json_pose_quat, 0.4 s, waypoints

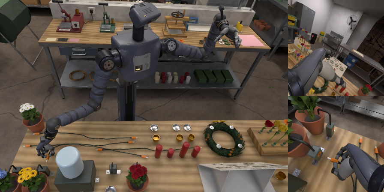R 299 -695 43, 48 6 -87, -39 -88 -28, 3, tips 17 33 107, 18 58 109, 6 45 62, -10 43 56, -22 42 51. L 387 381 606, 48 -78 -40, -88 -44 -20, 96, tips 15 12 123, 21 -106 124, 4 -106 125, -13 -107 122, -28 -104 102. Base. Camera 993 -514 1114, -60 38 -71, 48 88 7
{"right": {"position": [0.299, -0.695, 0.043], "rotation": [0.089, -0.940, 0.232, -0.234], "gripper": 0.003, "thumb": [0.017, 0.033, 0.107], "index": [0.018, 0.058, 0.109], "middle": [0.006, 0.045, 0.062], "ring": [-0.010, 0.043, 0.056], "little": [-0.022, 0.042, 0.051]}, "left": {"position": [0.387, 0.381, 0.606], "rotation": [0.216, 0.681, -0.485, 0.504], "gripper": 0.096, "thumb": [0.015, 0.012, 0.123], "index": [0.021, -0.106, 0.124], "middle": [0.004, -0.106, 0.125], "ring": [-0.013, -0.107, 0.122], "little": [-0.028, -0.104, 0.102]}, "base": [0.000, 0.000, 0.000]}

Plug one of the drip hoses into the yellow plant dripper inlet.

{"right": {"position": [0.319, -0.705, 0.041], "rotation": [0.090, -0.939, 0.217, -0.252], "gripper": 0.000, "thumb": [0.019, 0.045, 0.100], "index": [0.021, 0.044, 0.100], "middle": [0.006, 0.046, 0.061], "ring": [-0.011, 0.042, 0.056], "little": [-0.022, 0.043, 0.050]}, "base": [0.000, 0.000, 0.001]}
